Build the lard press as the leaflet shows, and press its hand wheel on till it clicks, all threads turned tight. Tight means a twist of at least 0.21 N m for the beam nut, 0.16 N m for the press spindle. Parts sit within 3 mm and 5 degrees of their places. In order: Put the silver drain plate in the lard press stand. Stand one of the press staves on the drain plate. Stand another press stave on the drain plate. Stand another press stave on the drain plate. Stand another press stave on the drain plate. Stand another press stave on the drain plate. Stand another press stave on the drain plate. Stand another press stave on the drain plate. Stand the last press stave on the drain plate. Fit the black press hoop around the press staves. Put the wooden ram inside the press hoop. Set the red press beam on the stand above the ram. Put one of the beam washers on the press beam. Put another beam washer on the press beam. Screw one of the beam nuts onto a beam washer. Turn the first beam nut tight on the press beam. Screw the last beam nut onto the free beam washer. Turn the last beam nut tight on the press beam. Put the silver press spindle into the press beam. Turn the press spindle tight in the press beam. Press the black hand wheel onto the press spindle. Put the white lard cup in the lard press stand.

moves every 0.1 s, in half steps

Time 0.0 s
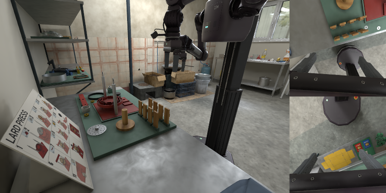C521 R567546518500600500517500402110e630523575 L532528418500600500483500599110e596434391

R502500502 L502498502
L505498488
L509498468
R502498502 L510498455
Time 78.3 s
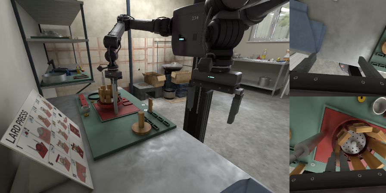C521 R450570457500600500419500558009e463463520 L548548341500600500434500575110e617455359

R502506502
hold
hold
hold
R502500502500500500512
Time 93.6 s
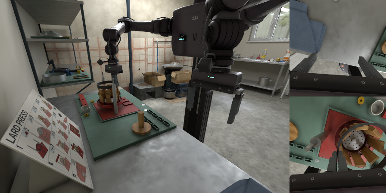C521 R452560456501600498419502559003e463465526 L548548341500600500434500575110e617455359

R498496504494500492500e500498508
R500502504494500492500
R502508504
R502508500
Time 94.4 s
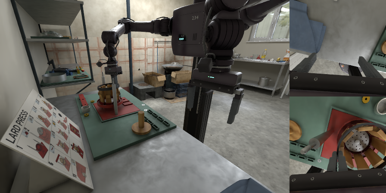C521 R452563456506600495419508558003e463467527 L548548341500600500434500575110e616455359

R502508504504500504500
R502508502504500506500
R502504502
hold
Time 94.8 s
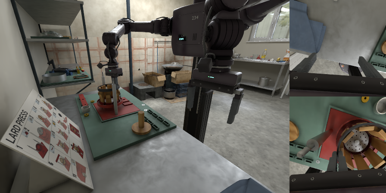C521 R452565456504600497419505559003e463467526 L548548341500600500434500575110e617455359

R502496502500500502500
hold
R500498502500500500500
R500498502496500494500
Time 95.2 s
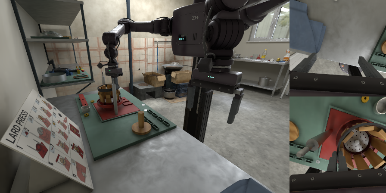C521 R452565456505600496419506558003e463467526 L548548341500600500434500575110e617455359

R500498502492500490500
R498496504492500490500
R498498506492500490510
hold
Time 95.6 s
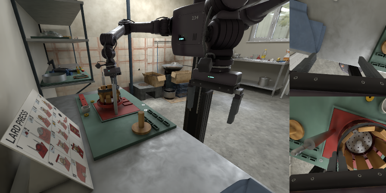C521 R451565457513599490420516558003e464468530 L548548341500600500434500575110e617455359

R502496502498500498500
hold
hold
hold
hold
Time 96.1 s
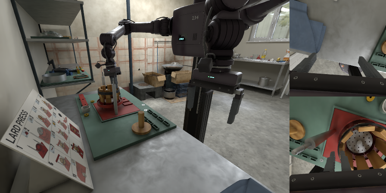C521 R452564456513599489420517558013e464468530 L548548341500600500434500575110e616455359

hold
hold
R502500502
R504500502
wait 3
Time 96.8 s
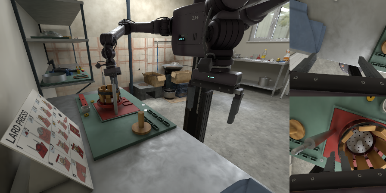C521 R452565456513599489420517558013e464468530 L548548341500600500434500575110e616455359

R528488491502500502500
R555480477
R576484464504500504500e494488464
R590494454506500506500
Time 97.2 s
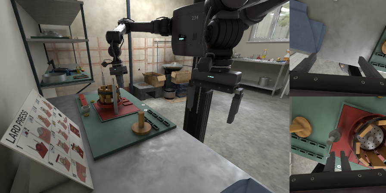C521 R465562450511599492420514558013e463467527 L548548341500600500434500575110e616455359

R591500440506500506500
R587506432504500506533
R579512422504500506500
R568516417504500506500
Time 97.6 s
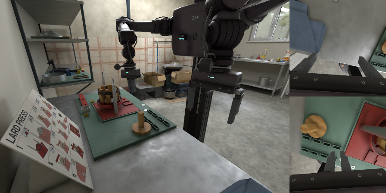C521 R483564434506600496419507558013e463468508 L548548341500600500434500575110e616454359

R558520413504500506500
R548526410504500508500
R538532408504500506500e547520382
R528538413502500506500e555520393
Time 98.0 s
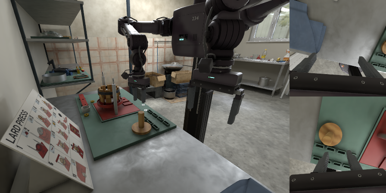C521 R493571413501600500419501559046e471473482 L549548340500600500434500575110e617455359

R517542435500500504500 Le492502498
R510540461500500502500
R501526488
R500504498
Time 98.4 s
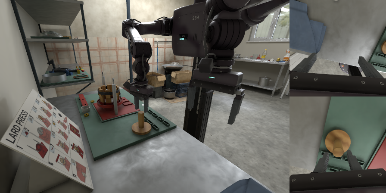C521 R495578405500600501419499559046e479477470 L549548340500600500434500575110e617455359

hold
R500498504
hold
hold
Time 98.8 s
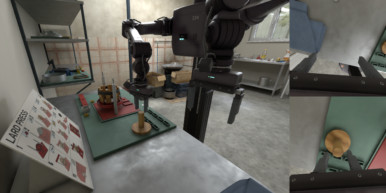C521 R495578405500600500419500559046e479478470 L549548341500600500434500575110e617455359

hold
R498498504
hold
hold
hold
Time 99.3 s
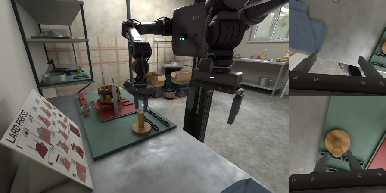C521 R495578405500600500419500559046e479477471 L548548341500600500434500575110e617455359

R500514504
R502530504498498500500
R502536504
R500532504500500500460
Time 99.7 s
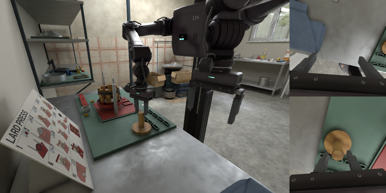C521 R495583405500600500419500558046e479481470 L549548341500600500434500575110e617455359

R500518502500502500460
R500504504500500500460
R500498504
R500498504498500500466
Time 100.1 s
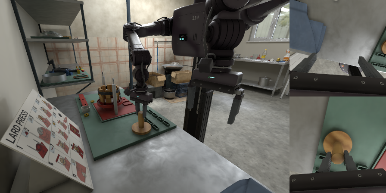C521 R495586405500600500419500558031e480482470 L548548340500600500434500575110e617455359

hold
R500492502
R498462504
R496426506500498500500
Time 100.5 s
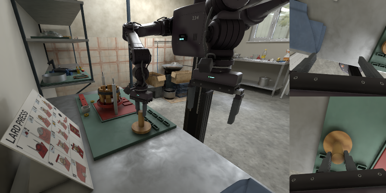C521 R495583405500600499419500558031e479480471 L548548340500600500434500575110e617455359

R493396512500496500500e483436515
R487380521500494500500e485410521
R477378527500490500500e489396527
R471382533502488500500e492404536
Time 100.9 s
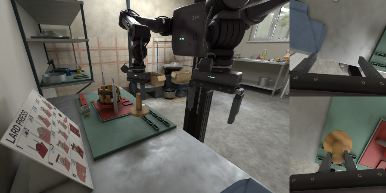C521 R492558409500600499416500554031e475461477 L548548341500600500434500575110e617455359

R464386542502486500500e496408544
R456390548500482500500e498414554
R450396554500478500500e505416560
R445404561502478500500e509424564
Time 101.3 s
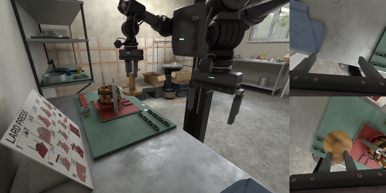C521 R482534418500600500409500542031e474442490 L548548341500600500434500575110e617455359

R439410565500476500500
R437424567500474500500
R445454561502476500500
R458482548502482500500
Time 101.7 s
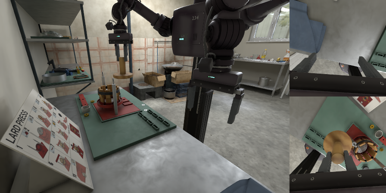C521 R469518432500600500403500524031e474432505 L548548341500600500434500575110e617455359

R475496527500490500500
hold
R502498504
hold
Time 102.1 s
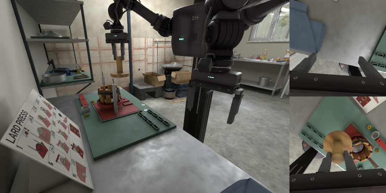C521 R466518435500600500402500520031e473432508 L548548341500600500434500575110e617455359

B500499500
B498494504
B494485510
B491473518
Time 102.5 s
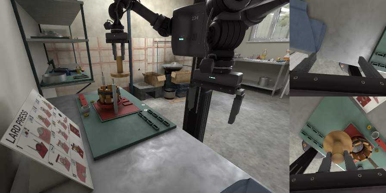C521 R466518435500600500402500519031e472432510 L549548341500600501433499574110e617455362

B488463525
B485455531
B482448535
R500498502 B481443538
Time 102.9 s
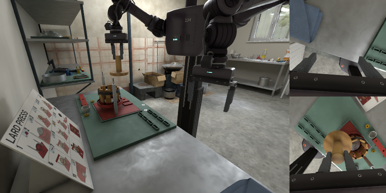C521 R462518444500600500400500510031e462432518 L554548359500600500426500567110e620455384

B481441541
B481440541
B481441540
B482444539
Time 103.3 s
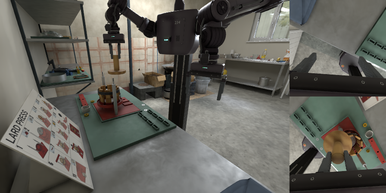C521 R456518454500600500400500497031e447432527 L559548381500600500418500557110e621455415

B484450535
B486457530
B488465524
B491475518
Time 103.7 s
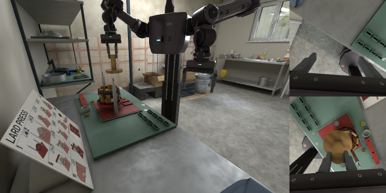C521 R451518461500600500401500487031e435432532 L560548398500600500413500549110e619455437

B495486510
B498495503
hold
hold
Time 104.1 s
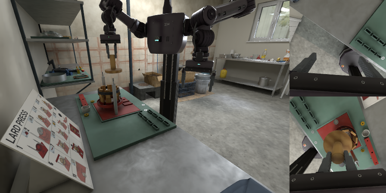C521 R450518461500600500401500485031e433432533 L560548401500600500412500548110e618455442

hold
hold
hold
hold
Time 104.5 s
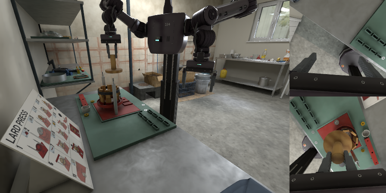C521 R451518462500600500401500485031e433432533 L561548401500600500412500548110e619455442

hold
hold
R476516511500492500500
R451536522500482500500
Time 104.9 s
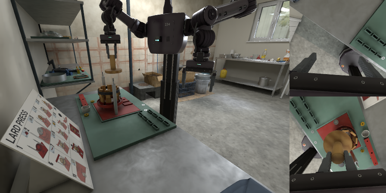C521 R448519462500600500401500483031e432433534 L561548401500600500412500548110e618455442

R445566525500482500500
R451590522498486500500
R471588515498490500500
R488568507
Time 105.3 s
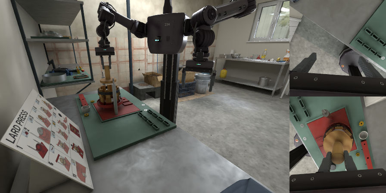C521 R438537466500600500404500472031e427441536 L560548401500600500412500548110e618455442

R500534502
hold
R502496504
hold
